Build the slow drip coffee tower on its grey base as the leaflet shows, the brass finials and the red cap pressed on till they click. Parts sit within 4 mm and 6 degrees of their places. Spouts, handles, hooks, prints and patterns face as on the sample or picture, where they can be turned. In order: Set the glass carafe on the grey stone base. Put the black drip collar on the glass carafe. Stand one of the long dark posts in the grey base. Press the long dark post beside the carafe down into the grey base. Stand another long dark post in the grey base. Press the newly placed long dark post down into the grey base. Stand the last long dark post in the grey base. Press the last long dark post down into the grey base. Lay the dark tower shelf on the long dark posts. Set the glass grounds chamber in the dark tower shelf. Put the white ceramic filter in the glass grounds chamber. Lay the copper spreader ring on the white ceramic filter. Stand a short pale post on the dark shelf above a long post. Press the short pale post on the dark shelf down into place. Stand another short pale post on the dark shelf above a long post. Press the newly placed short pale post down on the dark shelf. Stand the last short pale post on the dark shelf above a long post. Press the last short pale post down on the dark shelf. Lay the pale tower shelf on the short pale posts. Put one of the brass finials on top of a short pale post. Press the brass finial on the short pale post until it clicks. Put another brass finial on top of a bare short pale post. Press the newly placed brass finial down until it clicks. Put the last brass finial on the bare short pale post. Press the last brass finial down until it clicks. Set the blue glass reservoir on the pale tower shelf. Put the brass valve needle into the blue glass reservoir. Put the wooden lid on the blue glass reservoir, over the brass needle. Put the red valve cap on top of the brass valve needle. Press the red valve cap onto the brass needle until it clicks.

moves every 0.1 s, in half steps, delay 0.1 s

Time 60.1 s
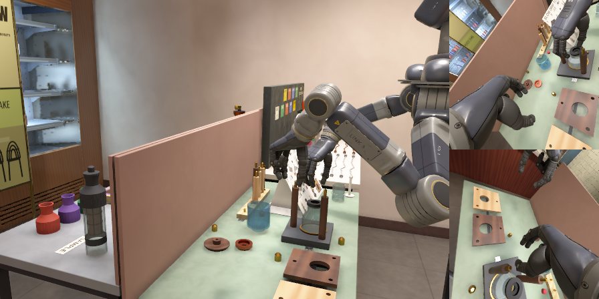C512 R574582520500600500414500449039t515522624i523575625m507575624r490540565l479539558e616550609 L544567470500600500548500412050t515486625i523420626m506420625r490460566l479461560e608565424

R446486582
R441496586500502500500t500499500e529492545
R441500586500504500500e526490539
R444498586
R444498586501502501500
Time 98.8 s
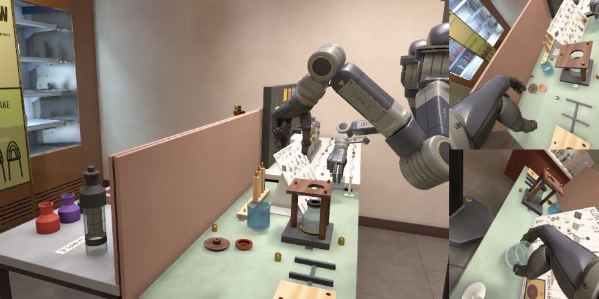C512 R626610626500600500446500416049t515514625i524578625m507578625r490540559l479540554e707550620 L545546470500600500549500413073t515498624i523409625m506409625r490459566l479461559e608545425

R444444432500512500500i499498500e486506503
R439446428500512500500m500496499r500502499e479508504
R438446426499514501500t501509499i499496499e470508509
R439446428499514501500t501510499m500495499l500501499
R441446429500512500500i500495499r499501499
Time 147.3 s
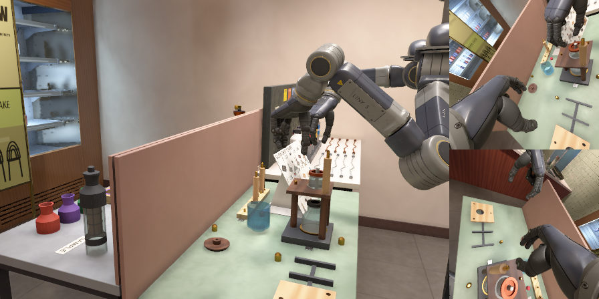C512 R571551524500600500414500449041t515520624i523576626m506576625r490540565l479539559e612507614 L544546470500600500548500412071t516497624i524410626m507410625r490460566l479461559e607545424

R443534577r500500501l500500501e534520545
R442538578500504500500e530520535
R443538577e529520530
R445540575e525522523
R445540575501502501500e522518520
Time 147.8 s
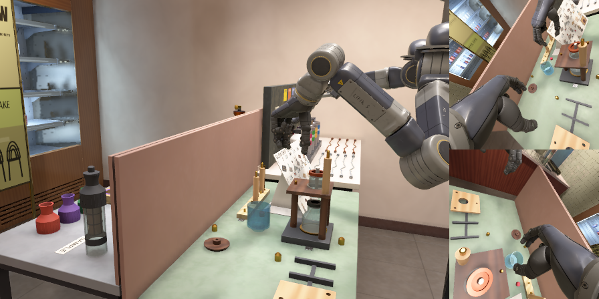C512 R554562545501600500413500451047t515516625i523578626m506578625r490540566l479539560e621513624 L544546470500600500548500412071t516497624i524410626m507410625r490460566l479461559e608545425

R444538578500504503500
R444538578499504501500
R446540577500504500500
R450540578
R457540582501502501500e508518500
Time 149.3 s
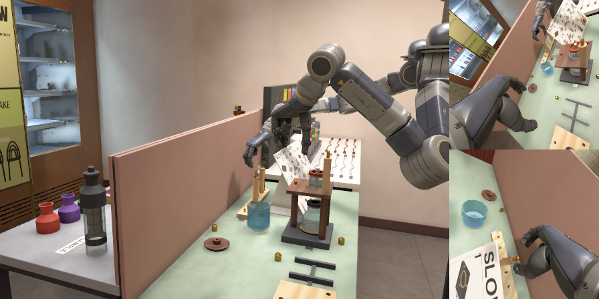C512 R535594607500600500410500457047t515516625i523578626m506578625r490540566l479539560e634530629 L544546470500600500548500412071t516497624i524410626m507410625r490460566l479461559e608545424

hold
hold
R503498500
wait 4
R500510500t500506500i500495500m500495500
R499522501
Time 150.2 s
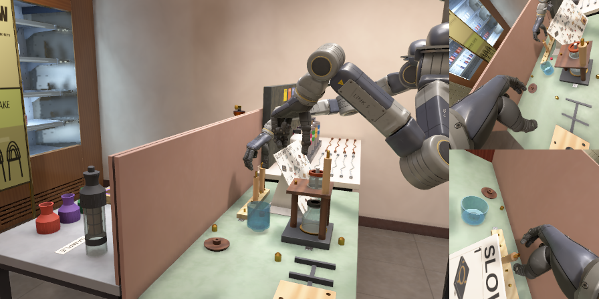C512 R535596607500600500410500457047t515516625i523578626m506578625r490540566l479539560e634531628 L544546470500600500548500412071t516497624i524410626m507410625r490460566l479461559e608545424

R501532501t500506500i500495500m500495500
R501540501t500501500i500499500m500499500
R503542500t500510498i500495499m500495499r500500499l500500499
R503538500t500502500i500497500m500497500r499500500l501500500
R503528500t500509498i500495499m500496499r500500499l500500499
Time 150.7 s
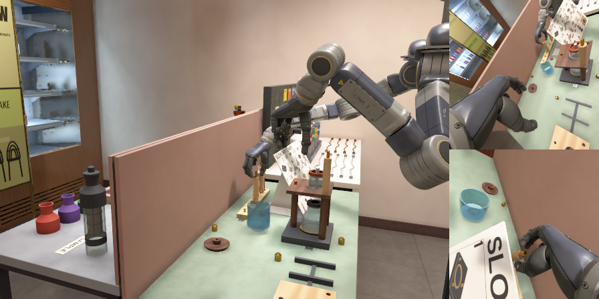C512 R535607607501600500410500457028t515527624i523570625m506570625r490540566l479539559e632536623 L544546470500600500548500412071t516497624i524410626m507410625r490460566l479461559e608545424

R503518500t500497500i500499500m500499500r500500501l500500501
R503508500
Ri500501501m500501501
hold
hold
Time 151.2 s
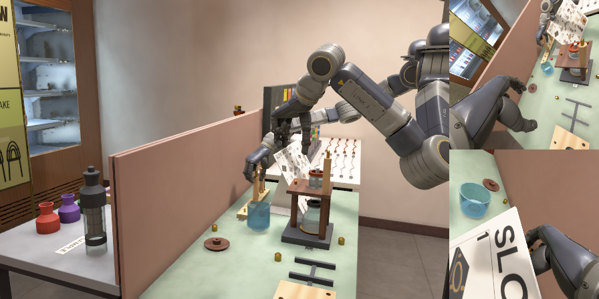C512 R535610607500600500410500457031t515524624i523569626m506570626r490540566l478539560e632538622 L544546470500600500548500412071t516497624i524410626m507410625r490460566l479461559e608545424

Rt500504501i500494500m500494500
hold
Rt500504500i500493499m500494499
Rt500506500i500496500m500496500
Rt500505499i500497499m500498499r500500499l501500499
Rt501512497i499495499m500495498r500500497l501500498
Rt501518494i499491497m500492496l501500497
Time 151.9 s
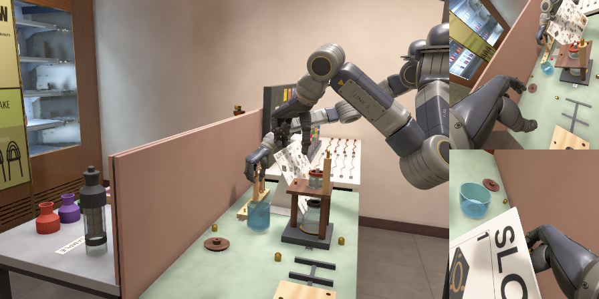C512 R535610607500600500410500457018t515529625i524562625m506563625r490540566l479539560e632538622 L544546470500600500548500412071t516497624i524410626m507410625r490460566l479461559e608545424

Rt501516494i499492497r500500497
R503492500t501516495i499491497m500491497r500500497l501500497
R503480500t501515495r500500497e503486509
R503468500t501517495i498491497m500490496r500500497l501500497
R501462501r500500497
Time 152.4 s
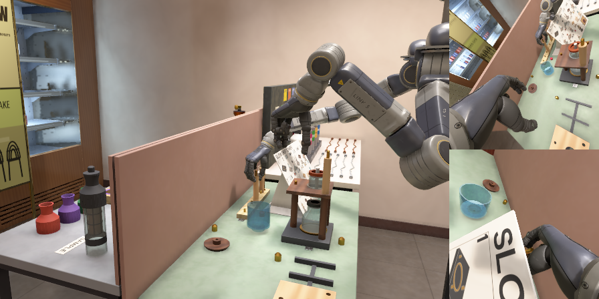C512 R535607607500600500410500457016t515531624i524561625m506562625r490540561l480539555e632535624 L544546470500600500548500412071t516497624i524410626m507410625r490460566l479461559e608545425

R504456499t501516495m499491496l500500498
R503450494i499492498m499492497r500501497l500501498
R501444477500502500500t501515496i499493498
R498436452t501514496e493466513
R499436432500502500500t501513496m500493497r499501499l500501499e486462508
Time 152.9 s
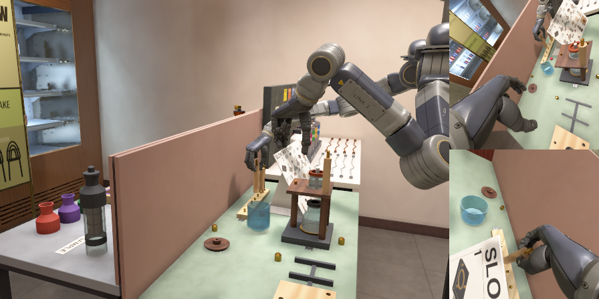C512 R534592601500600500409500458016t515531624i524561625m506562625r491540557l479540552e633529629 L544546470500600500548500412071t516497624i524410626m507410625r490460566l479461559e608545424

R496440421500504500500t501512497i499494498e477464499
R498442414500504500500t501511497m500494498r499501499
R502440412500504500500i499495498r500502499l500501499
R510440415t501510497
R522440418497504500500m500495498e478466491
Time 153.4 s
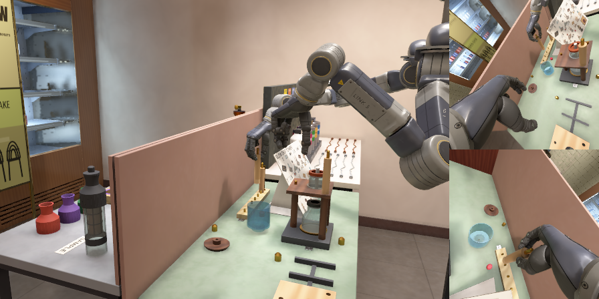C512 R534577580500600501408500461016t515530624i524561625m506562625r490542556l478541551e626520627 L544546470500600500548500412071t516497624i524410626m507410625r490460566l479461559e608545424

R536442422497504500500i499495499e482462495
R548446426500504500500t501511497m500494498e486468497
R560452432500504500500t501513496i499494498m500493497e493478498
R569454437500504500500t501512497e496478501
R571458444500504500500m499494497e496478501
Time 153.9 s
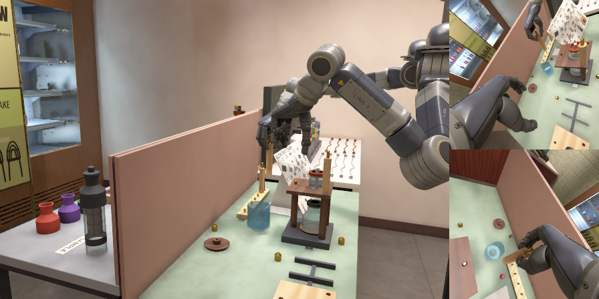C512 R546562559500600500407500464016t515530624i524561625m506562625r490543556l478542551e624511627 L544546470500600500548500412071t516497624i524410626m507410625r490460566l479461559e608545425

R566462451e493484496
R556474460499502499500e494486497
R545496468499502499500
R529510481
R514516492
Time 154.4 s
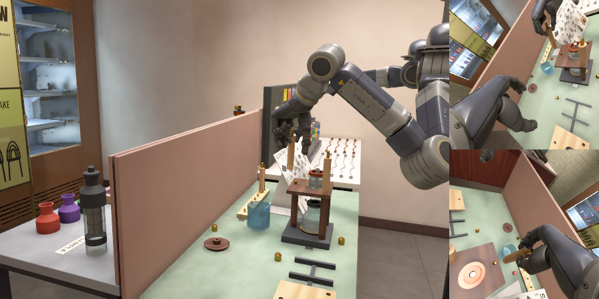C512 R561556547500600500406500467016t515530624i524560625m505562625r490543556l478542551e622509627 L544546470500600500548500412071t516497624i524410626m507410625r490460566l479461559e608545425

R507514499
R503506500
R501500501
hold
hold
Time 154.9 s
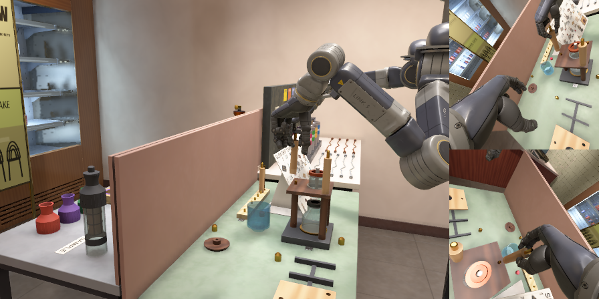C512 R561559547500600500406500467016t515530624i524560625m505562625r490543556l478542551e622510626 L544546470500600500548500412071t516497624i524410626m507410625r490460566l479461559e608545424

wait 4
R510508499
R514518497
R514520497499500499500
R511520497
R507516499
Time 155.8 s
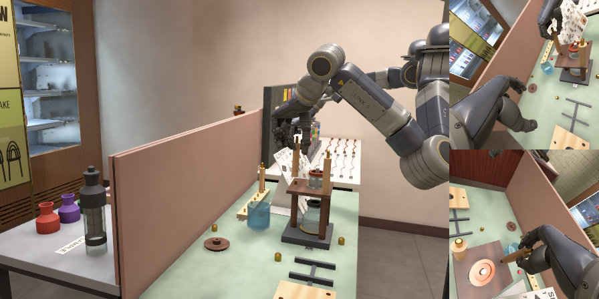C512 R563563546501600500406501467016t515530624i524560625m505562625r490543556l478542551e623513626 L544546470500600500548500412071t516497624i524410626m507410625r490460566l479461559e608545424

R504510499
R503508500
R503508503
R503508503e500498500
R504508502
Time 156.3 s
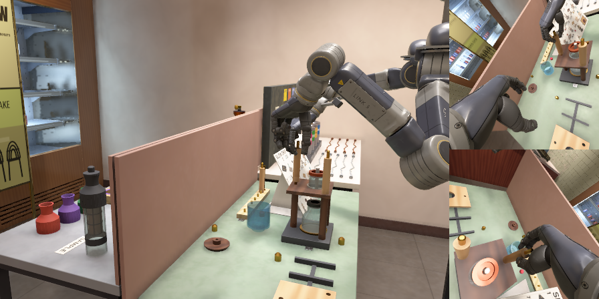C512 R564566546501600499406500467016t515530624i524560625m505562625r490543556l478542551e623514626 L544546470500600500548500412071t516497624i524410626m507410625r490460566l479461559e608545425

Rt501514496
R501504501
hold
Ri499493498m501494498
Rt502515496
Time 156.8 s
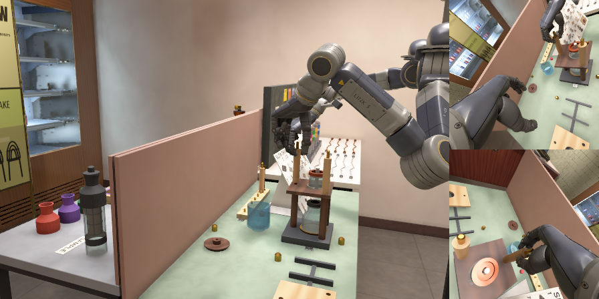C512 R564566546500600499406500467016t515531624i524560625m505562625r490543556l478542551e623514626 L544546470500600500548500412071t516497624i524410626m507410625r490460566l479461559e608545425

Rm500493498
Rt501511497i499495498m500495498
R504502502t500504499i499498499m500498499
Rt500499500i500501500m500501500
Rt500498500i500502500m500502500
Rt500497500i500503500m500503500
Rt500496500i500504500m500504500
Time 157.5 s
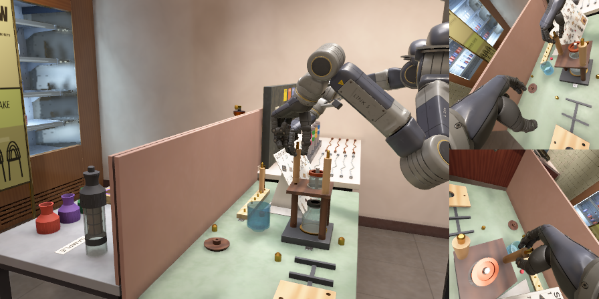C512 R564567546501600500406500467020t516528624i524563625m506564625r490543556l478542551e623515626 L544546470500600500548500412071t516497624i524410626m507410625r490460566l479461559e608545425

Rt500488500i500514500m500513500r500500503l500499504
Rt500487500i500516500m500514500r500499504l500499503
Rr500498507l501498506
Rr500499504l500500503
Rr500501503l500500503
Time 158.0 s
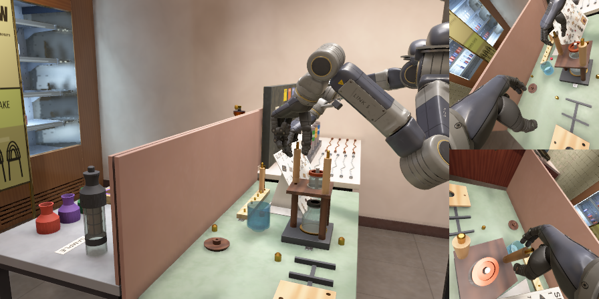C512 R564567546501600500406501467050t515515624i524580625m507579625r490541562l479540556e623515626 L544546470500600500548500412071t516497624i524410626m507410625r490460566l479461559e608545425

Rr500500502l500500502
R503494500
R503474500
R501452501r500499501l500500501
R494438500r500499502
R483434494e483460491
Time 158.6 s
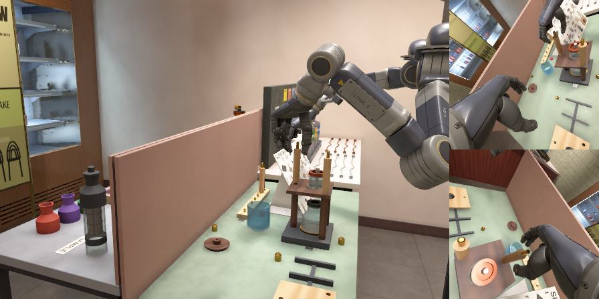C512 R563560546501600499406500467051t515514624i524580625m507580625r490541565l478540559e622510626 L544546470500600500548500412071t516497624i524410626m507410625r490460566l479461559e608545425

R470458492l501499501
R463486491501500501500
R475502494
R490506498
R499508501
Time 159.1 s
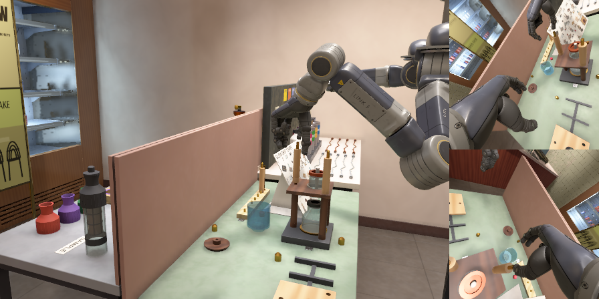C512 R556553544500600500406500467051t515514624i524580625m507580625r490540566l479539560e618507622 L544546470501600500548500412071t516497624i524410626m507410625r490460566l479461559e608545424

R503506500
R503508500
R503510500
R506516500
R507522502
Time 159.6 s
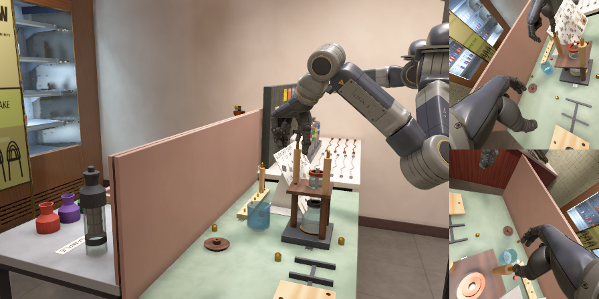C512 R555555543500600500406500467051t515514624i524580625m507580625r490540566l479539560e618508622 L545546470500600500548500412071t516497624i524410626m507410625r490460566l479461559e608545425

R506528503
R506530503t499500500
R506530503
Rt501500501
hold
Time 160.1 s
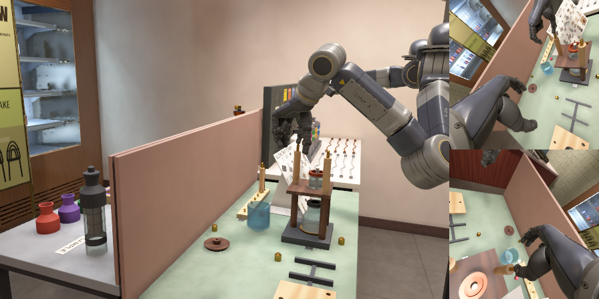C512 R556557543501600500406501466051t513514623i524580625m507580625r490540566l479539560e618509621 L545546470500600500548500412071t516497624i524410626m507410625r490460566l479461559e608545425

Rt503500502
R504526507
R504514507t503506500i499497500m500498500r500500499l500500499e506502506
R503490506t502509499i499496500m500497499r500500497l500500498e505490509
R503466509498502504500t501509499m500496500l500500497
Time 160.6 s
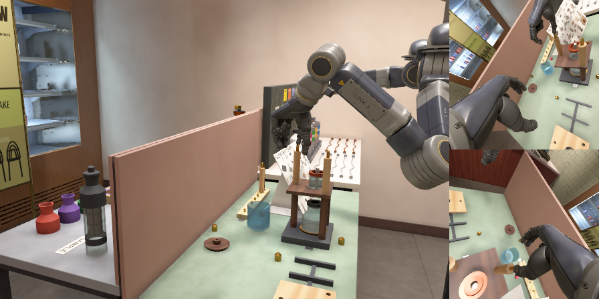C512 R556556543502600501406502466046t515517624i523578625m506578625r490540565l479539559e618508622 L544546470501600500548500412071t516497624i524410626m507410625r490460566l479461559e608545425

R501448518t500498501i500500501m500500501r500500501l500500501
R499464551500504503500t500495501
R497492586500506503500l500500502e546500548
R495512602499508501500t500498500e555508552
R492522604500508500500
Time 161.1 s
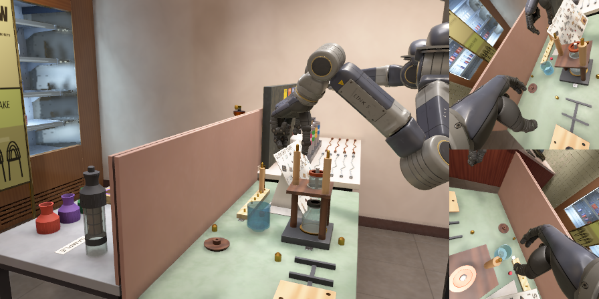C512 R555550557500600500404500470047t515516625i523578626m507578626r490540566l479539560e627506631 L545546470500600500548500412071t516497624i524410626m507410625r490460566l479461559e608545424

R491524603500508500500
R491524600500508500500
R492524602500508500500e550514529
R492524602500508500500e545510524
R491522603500508500500e539514518
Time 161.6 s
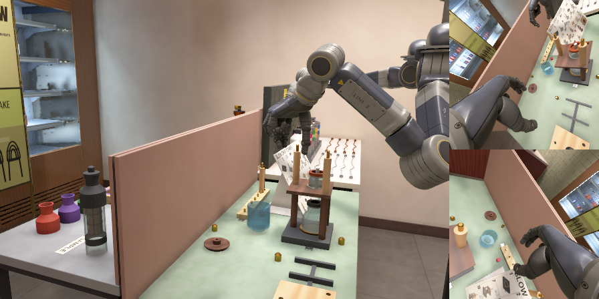C512 R551558589500600500402500479047t515516625i523578626m507578626r490540566l479539560e641511640 L544546470500600500548500412071t516497624i524410626m507410625r490460566l479461559e608545425

R491526603500508500500e535518514
R491530600500508500500e532520511
R494536597501508501500e522518506
R492544593501508501500
R492552590500510500500
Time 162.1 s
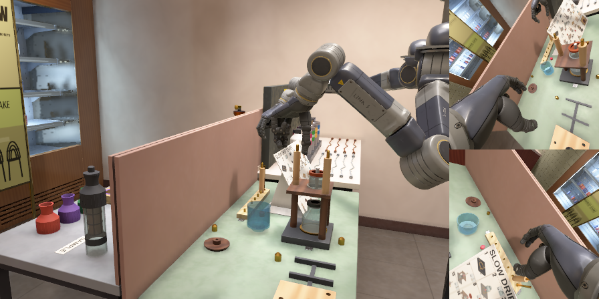C512 R548566614500600500401500485047t515516625i523578626m507578626r490540566l479539560e649517643 L544546470500600500548500412071t516497624i524410626m507410625r490460566l479461559e608545424

R494560583500510500500
R494564580501508501500
R494566572501508501500e495528489
R496566565500508500500e489526486
R497560552500506500500e485526484
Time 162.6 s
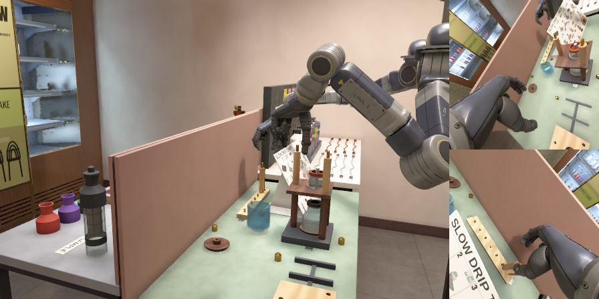C512 R546584636500600500400500494047t515516625i523578626m507578626r490540566l479539560e649526640 L544546470500600500548500412071t516497624i524410626m507410625r490460566l479461559e608545424

R499550537501504501500
R500536520
R501524507
R501510501
hold
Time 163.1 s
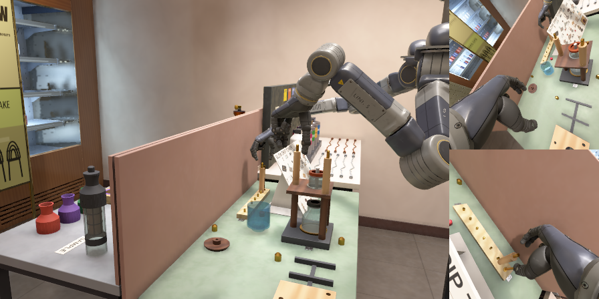C512 R545595644500600500400500496047t515516625i523578626m507578626r490540566l479539560e647530637 L544546470500600500548500412071t516497624i524410626m507410625r490460566l479461559e608545424

hold
hold
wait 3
R500510500t500506500i500494500m500494500
R499522501
R500534500i500494500m500494500
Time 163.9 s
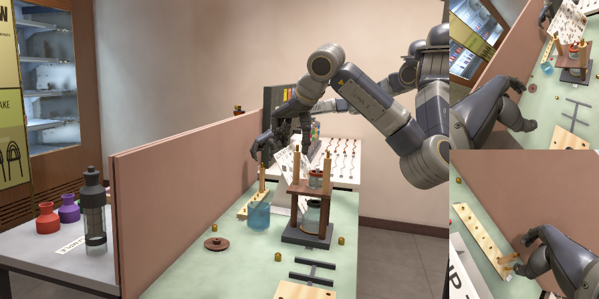C512 R545597644500600500400500496042t515518625i523575626m506575626r490540566l479539560e647531636 L544546470500600500548500412071t516497624i524410626m507410625r490460566l479461559e608545424

R500540500t500505500i500496500m500496500
R503542500t500507499i500495499m500496499r500500499l500500499
R503538500t500502500i500499500m500499500r500501500l501500500
R501528499
R503516500i500501500r500500501
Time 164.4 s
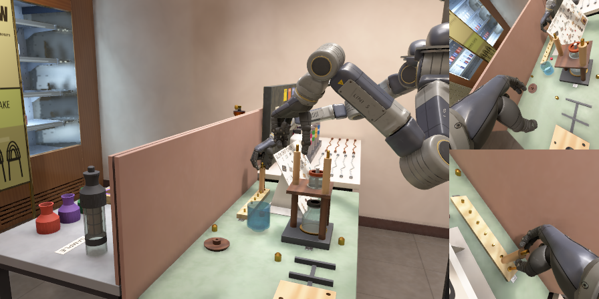C512 R545608644500600500400500496029t515525624i523569626m506569625r490540566l479539559e644536632 L544546470500600500548500412071t516497624i524410626m507410625r490460566l479461559e608545424

R503508500
hold
hold
hold
Rt500506500i500495500m500494500
hold
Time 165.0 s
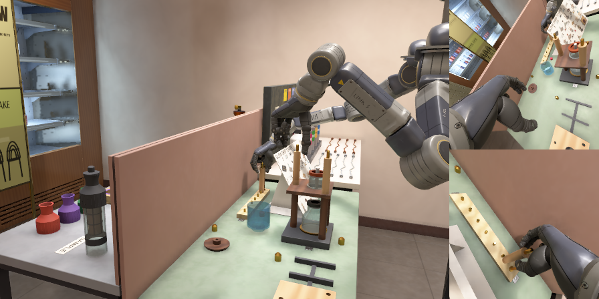C512 R545610644500600500400500496026t515526625i523567625m506567626r490540567l479539560e644537631 L544546470500600500548500412071t516497624i524410626m507410625r490460566l479461559e608545424

Rt500506500i500495500m500494500
Rt500502500i500499500m500499500
Rt500507498i500497499m500496498r500500499l500500499
Rt501514496i499494498m499493497r500500497l500500498
Rt502520493i499491497m499490496l500500497
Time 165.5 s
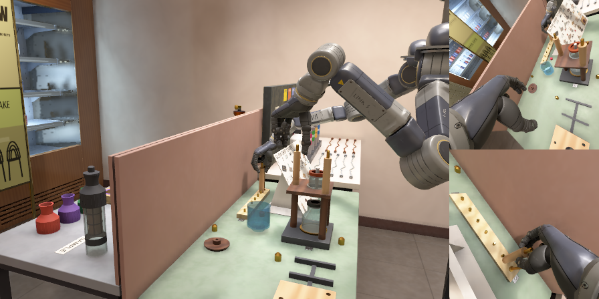C512 R545610644500600500400500496017t515531624i523563625m506563625r490540565l479539559e644537631 L544546470500600500548500412071t516497624i524410626m507410625r490460566l479461559e608545424

Rt501518494r500500497
Ri499491497r500500497l501500497
Rr500500497
Rr500500497l501501498
Rr500500497l500500498
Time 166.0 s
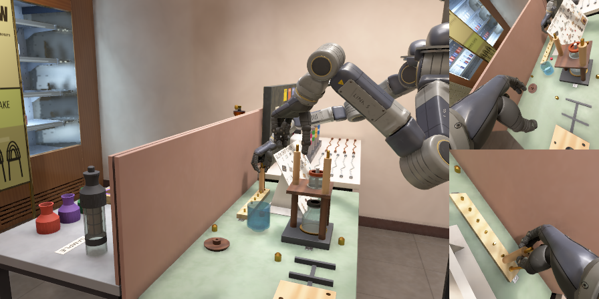C512 R545610644500600500400500496016t515532624i524563625m506563625r491540560l480539554e644537631 L544546470500600500548500412071t516497624i524410626m507410625r490460566l479461559e608545424

hold
R503494497r499501497l500500498e496488501 L503494500
R503482497e496476501 L503484500e499484501
R503466500e496466498 L503468500e499468501
R503454500r500501499l500501499e496458498 L503454500e497456500
R503446500e499454501 L503446500e493450498
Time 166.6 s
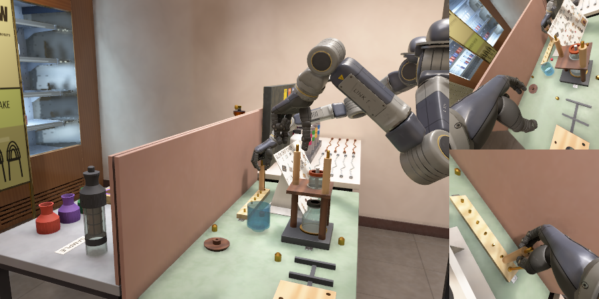C512 R545603644500600500400500496016t515532624i524563625m506563625r490541557l479540552e644530632 L544539470500600500548500412071t516497624i524410626m507410625r490460566l479461559e608538424

R504448499e499456501 L503450500e494454500
R503454500r500501499l500501499e497458500 L503454500e497456500
R501458499e494460497 L503460500e499460501
R501458499e494460497 L501460499e499460501
R501462499r499501499l500501500e494460497 L503462500e501462501
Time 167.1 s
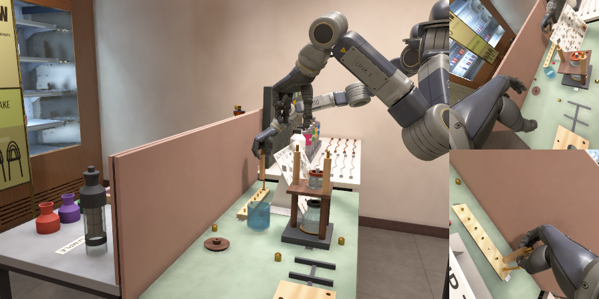C512 R545591644500600500400500496016t515532624i524563625m506563625r490542556l478541551e644518632 L544528470500600500548500412071t516497624i524410626m507410625r490460566l479461559e607526424

R503474500e493468493 L503474500e506470503
hold
R503498497
hold
hold
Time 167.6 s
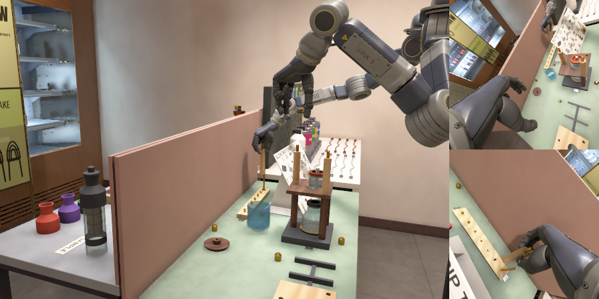C512 R545587644500600500400500496016t515532624i524563625m506563625r489543556l478542551e644514632 L544524470501600500548500412071t516497624i524410626m507410625r490460566l479461559e608522425

hold
R502492487
R499488473
R495484455
R493478438500498500500
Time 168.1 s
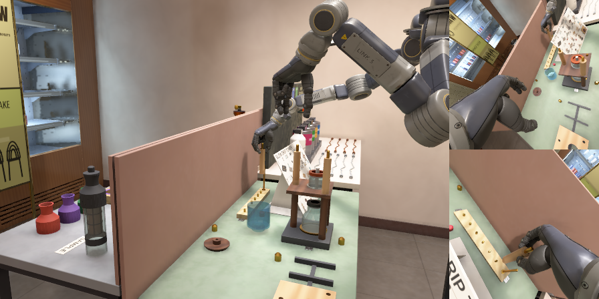C512 R544586640500600500400500496016t515532624i524563625m506563625r489543556l478542551e645513633 L544524470500600500548500412071t516497624i524410626m507410625r490460566l479461559e608522425

R490472423e491484505
R489468411500498500500e484480504
R488468404e479482498
R488468404499498499500e473486492
R487466405e469488488
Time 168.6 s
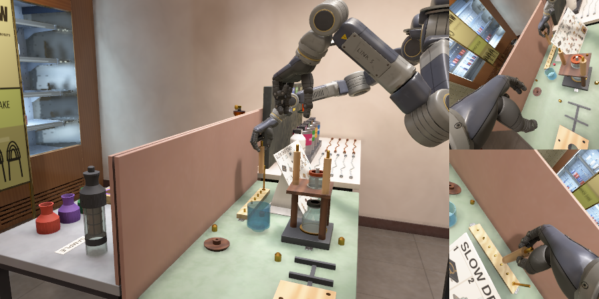C512 R541578616500600500400500494016t515532624i524563625m506563625r489543556l478542551e641509633 L544524470500600500548500412071t516497624i524410626m507410625r490460566l479461559e608522425

R488468404500498500500e465490484
R495468402500496500500e468490484
R505466404e472490485
R520466409499498501500e480494488
R536466413499498501500e492498494
